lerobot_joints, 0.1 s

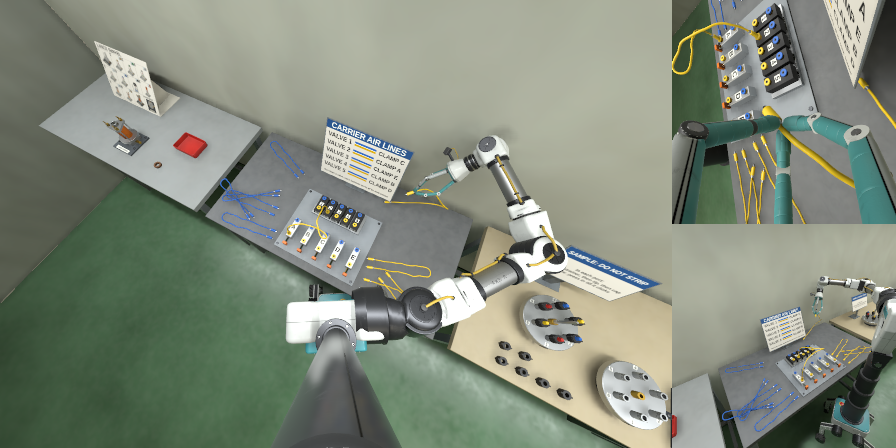R joints 81 75 -76 89 129 -89 99, 499 -372 290, -8 67 -74, 8 -73 -68, 3, tips 0 -11 199, 6 2 201, -6 3 201. Torso joints 504. Base. Head -2 69. Camera 32 -15 1143, 36 -1 -93, -4 -100 -1
{"j1.pos": 80.8, "j2.pos": 74.6, "j3.pos": -75.6, "j4.pos": 88.7, "j5.pos": 129.3, "j6.pos": -89.4, "j7.pos": 98.8, "grip.pos": 2, "thumb_x.pos": 0.0, "thumb_y.pos": -11.4, "thumb_z.pos": 199.3, "index_x.pos": 5.8, "index_y.pos": 2.1, "index_z.pos": 201.0, "middle_x.pos": -5.9, "middle_y.pos": 2.7, "middle_z.pos": 201.0, "t1.pos": 504.3, "forward.pos": 0.0, "left.pos": 0.0, "turn_left.pos": 0.0, "pan.pos": -2.1, "tilt.pos": 68.8}

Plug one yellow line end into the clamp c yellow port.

{"j1.pos": 80.9, "j2.pos": 75.0, "j3.pos": -75.6, "j4.pos": 89.4, "j5.pos": 129.4, "j6.pos": -89.2, "j7.pos": 99.0, "grip.pos": 1, "thumb_x.pos": 0.0, "thumb_y.pos": -4.8, "thumb_z.pos": 197.4, "index_x.pos": -6.9, "index_y.pos": -4.0, "index_z.pos": 195.5, "middle_x.pos": 7.3, "middle_y.pos": -4.1, "middle_z.pos": 195.6, "t1.pos": 504.4, "forward.pos": -9.0, "left.pos": 1.0, "turn_left.pos": 0.9, "pan.pos": -2.1, "tilt.pos": 68.8}
